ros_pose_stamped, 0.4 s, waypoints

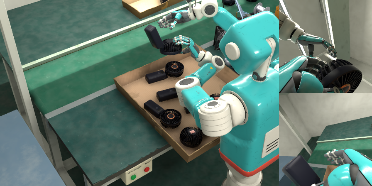R 467 3 352, -6 93 -36, 97 -3 -24, 62, tips 10 -5 82, 14 67 83, 3 67 83, -8 67 80, -19 67 69. L 437 -19 275, 66 75 -9, -23 9 -97, 35, tips 11 -5 82, 15 -50 83, 3 -50 82, -8 -48 80, -18 -46 72. Camera -444 731 1083, 62 -41 -67, -57 -82 -1
right_pose: {position: {x: 0.4673, y: 0.0031, z: 0.3520}, orientation: {x: -0.639, y: -0.523, z: -0.331, w: 0.458}}
right_gripper: {position: 0.0618}
right_thumb: {thumb_x: 0.0099, thumb_y: -0.0051, thumb_z: 0.0821}
right_index: {index_x: 0.0139, index_y: 0.0665, index_z: 0.0825}
right_middle: {middle_x: 0.0026, middle_y: 0.0667, middle_z: 0.0827}
right_ring: {ring_x: -0.0083, ring_y: 0.0671, ring_z: 0.0803}
right_little: {little_x: -0.0187, little_y: 0.0668, little_z: 0.0687}
left_pose: {position: {x: 0.4370, y: -0.0189, z: 0.2753}, orientation: {x: -0.653, y: 0.340, z: -0.162, w: 0.656}}
left_gripper: {position: 0.0346}
left_thumb: {thumb_x: 0.0114, thumb_y: -0.0055, thumb_z: 0.0822}
left_index: {index_x: 0.0149, index_y: -0.0504, index_z: 0.0827}
left_middle: {middle_x: 0.0027, middle_y: -0.0496, middle_z: 0.0825}
left_ring: {ring_x: -0.0079, ring_y: -0.0482, ring_z: 0.0801}
left_little: {little_x: -0.0178, little_y: -0.0456, little_z: 0.0721}

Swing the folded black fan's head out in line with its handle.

right_pose: {position: {x: 0.4616, y: 0.0274, z: 0.3398}, orientation: {x: -0.621, y: -0.533, z: -0.334, w: 0.467}}
right_gripper: {position: 0.0615}
right_thumb: {thumb_x: 0.0099, thumb_y: -0.0046, thumb_z: 0.0819}
right_middle: {middle_x: 0.0026, middle_y: 0.0669, middle_z: 0.0827}
right_little: {little_x: -0.0186, little_y: 0.0671, little_z: 0.0689}
left_pose: {position: {x: 0.4371, y: -0.0193, z: 0.2753}, orientation: {x: -0.653, y: 0.341, z: -0.162, w: 0.656}}
left_gripper: {position: 0.0195}
left_thumb: {thumb_x: 0.0164, thumb_y: -0.0551, thumb_z: 0.0520}
left_index: {index_x: 0.0128, index_y: -0.0225, index_z: 0.0706}
left_middle: {middle_x: 0.0030, middle_y: -0.0355, middle_z: 0.0774}
left_ring: {ring_x: -0.0083, ring_y: -0.0425, ring_z: 0.0785}
left_little: {little_x: -0.0173, little_y: -0.0443, little_z: 0.0720}
